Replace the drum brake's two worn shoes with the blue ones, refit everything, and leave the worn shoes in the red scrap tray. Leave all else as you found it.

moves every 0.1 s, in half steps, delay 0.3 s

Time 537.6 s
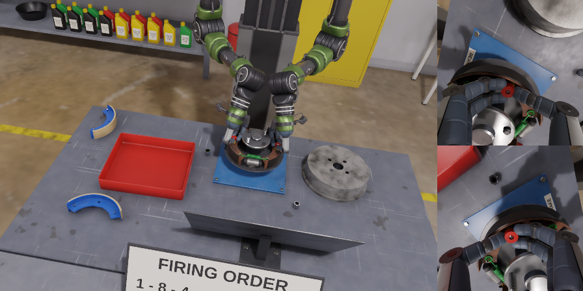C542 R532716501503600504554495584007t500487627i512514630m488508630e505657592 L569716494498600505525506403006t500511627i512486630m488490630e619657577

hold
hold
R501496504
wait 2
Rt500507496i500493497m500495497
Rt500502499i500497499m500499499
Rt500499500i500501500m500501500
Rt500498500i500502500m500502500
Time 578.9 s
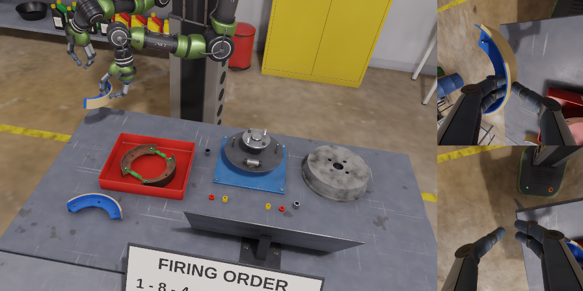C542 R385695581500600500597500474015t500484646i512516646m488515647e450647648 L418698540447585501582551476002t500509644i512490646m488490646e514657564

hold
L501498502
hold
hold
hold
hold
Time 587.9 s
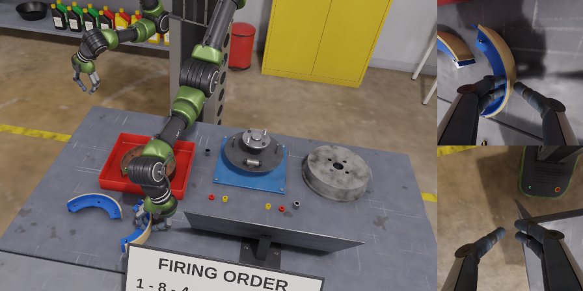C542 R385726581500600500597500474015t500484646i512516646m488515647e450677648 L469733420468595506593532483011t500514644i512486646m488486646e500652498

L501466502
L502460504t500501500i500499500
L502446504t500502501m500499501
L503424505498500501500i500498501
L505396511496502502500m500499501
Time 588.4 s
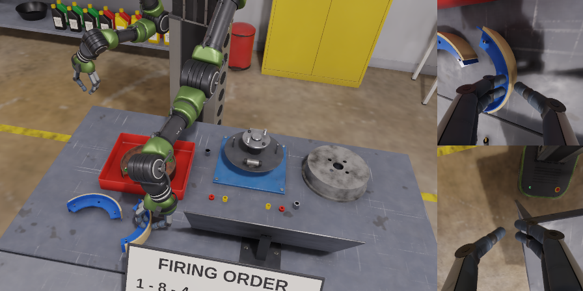C542 R385726581500600500597500474015t500484646i512516646m488515647e450677648 L469729420468595506593532483013t500515644i512485646m488485646e500653499

L509370520495502503500m500499500
L517372541488506503500
L528396566479508503500
L537430586473512504500
L538460588473512504500
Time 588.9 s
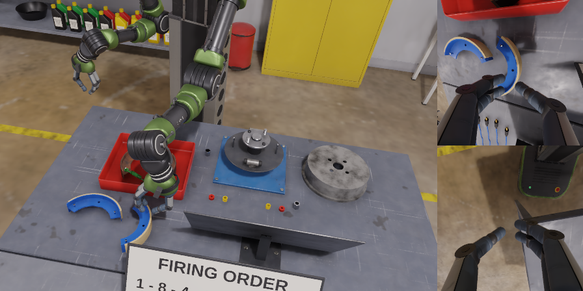C542 R385726581500600500597500474015t500484646i512516646m488515647e450677648 L470710422468595503593532482016t500517645i512483647m488484647e502658503

L532482575478510504500
L521496545486506502500
hold
L503500505
hold
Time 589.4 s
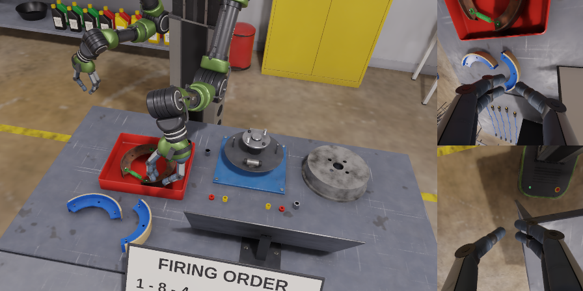C542 R385725581500600500597500474015t500484646i512516646m488515647e450677648 L476697437465593489590530469016t500517645i512483647m488484646e508674521

L501498502
hold
B501502506
B504506521
B508511540
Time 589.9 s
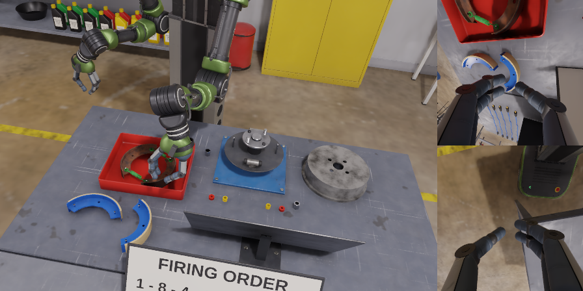C542 R385726581500600500597500474015t500484646i512516646m488515647e450677648 L477698438465593488590530468016t500517645i512483647m488484646e510676524

B511514554
B512517560
B512517560
B510515553
B507511540
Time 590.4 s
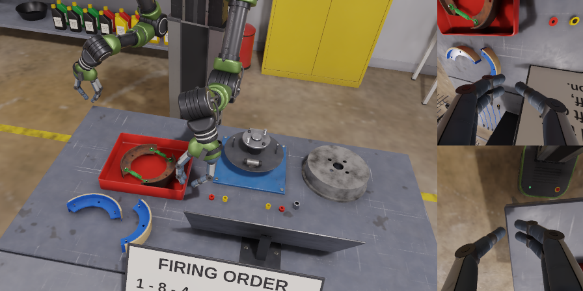C542 R392726564500600500599500487015t500484646i512516646m488515647e448677640 L501697434467593483593530480016t500517645i512483647m488484646e521676523

B504506522
hold
hold
hold
hold
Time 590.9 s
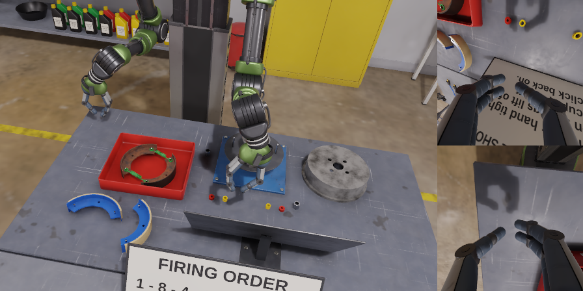C542 R404725544500600500600500501015t500484646i512516646m488515647e448677627 L531698432469593479595531493016t500517645i512483647m488484646e539676524

hold
hold
hold
hold
hold
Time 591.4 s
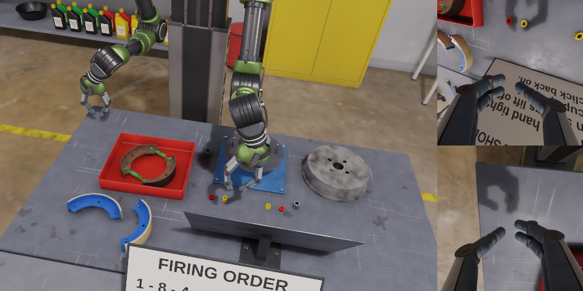C542 R403726545500600500600500501015t500484646i512516646m488515647e448677627 L530698432469593479595530493016t500517645i512483647m488484646e539676523

R505482483498510500500t500495500i500504500m500505500
R512464462498524502500
R523446431494540503500
R530440410490552504500
R539446390473550508500
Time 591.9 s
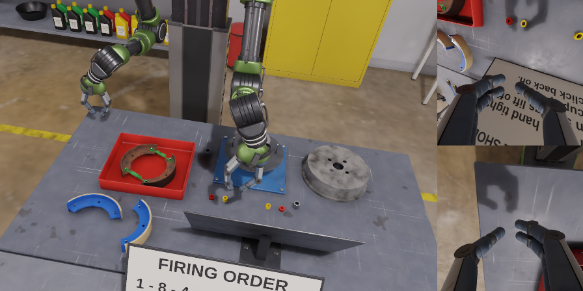C542 R403725544500600500600500500016t500483646i512516646m488516647e447678626 L530698432469593479595530493016t500517645i512483647m488484646e539676523

R543460380456542513500
R547476375443538511500
R547490375439540502500
R544496373439548488500
R544500371439554475500
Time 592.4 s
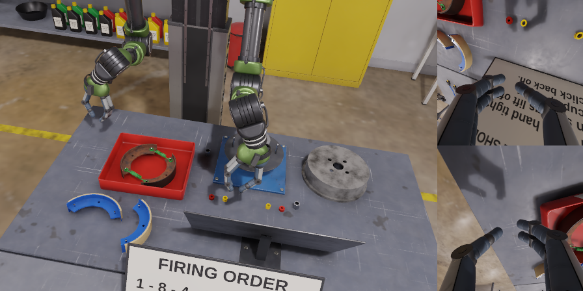C542 R411714521491598483594502466024t500479646i512520646m488520647e436685609 L530698432469593479595530493016t500517645i512483647m488484646e539676523

R540500374444560465500
R538502382448562456500
R533500393455564449500
R533500402460566444500
R531498406468568442500
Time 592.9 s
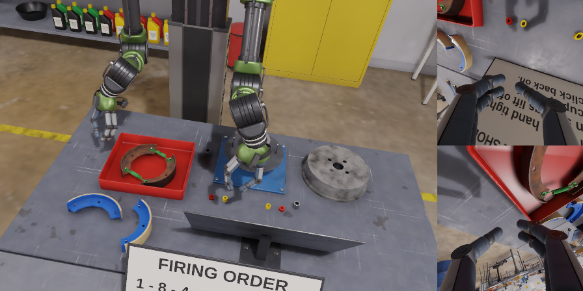C542 R420713493488584447573471438024t500479646i512520646m488520647e434687596 L530698432469593479595530493016t500517645i512483647m488484646e539676524

R530498408474568441500
R528498408483568442500
R530498408491568443500
R531500404504570447500
R532504398514570449500
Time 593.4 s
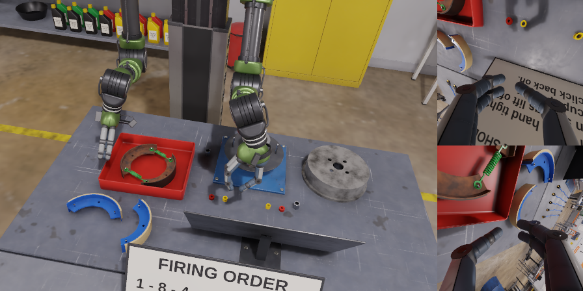C542 R427713473489573432524436427024t500479646i512520646m488520647e435687580 L530698432469593479595530493016t500517645i512483647m488484646e539676524

R533510393527566457500
R533516393539558465500
R528516410545544477500
R522514434542530487500
R512508464531516493500
